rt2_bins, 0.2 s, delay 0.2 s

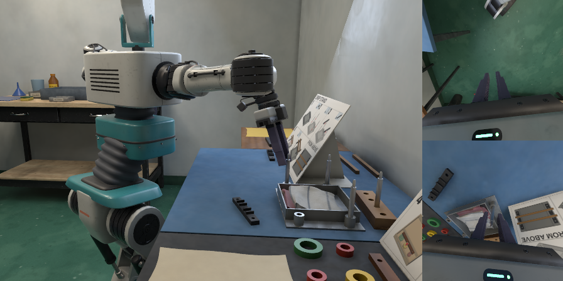R 236 -480 901, 4 -34 -94, 99 11 0, 28. L 332 275 930, 15 20 -97, -79 62 0, 19. Base. Camera -621 -933 1180, 73 64 -23, 66 -75 0

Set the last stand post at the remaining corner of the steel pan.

0 128 101 149 129 128 117 200 128 128 128 128 128 128 217 128 128 128
